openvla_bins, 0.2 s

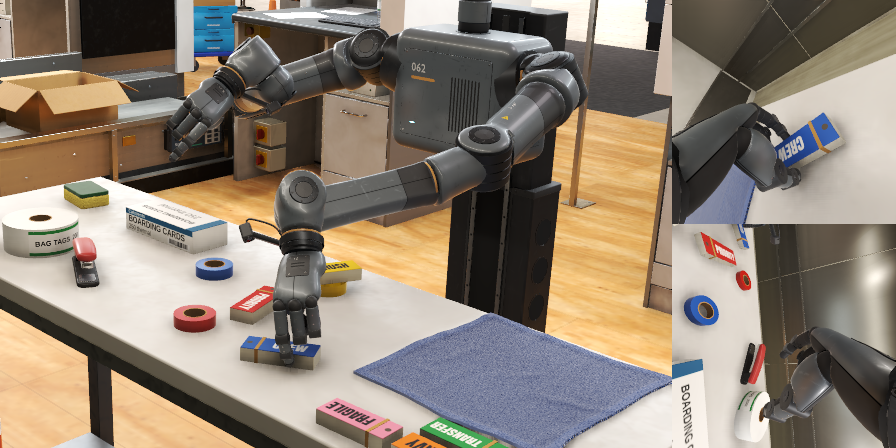R -283 -138 1893, -68 70 22, -13 19 -97, 48, tips 17 2 124, 27 90 125, 6 44 75, -13 40 66. L -55 178 1514, 13 96 25, 10 -27 96, 28, tips 17 -15 123, 26 -75 125, 6 -44 75, -13 -40 67. Camera 662, 3 -95 -31

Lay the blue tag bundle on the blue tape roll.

128 128 128 128 128 128 129 128 128 128 128 128 128 128 128 128 128 128 128 128 128 128 128 128 128 58 128 126 128 128 131 128 128 128 128 128 128 128
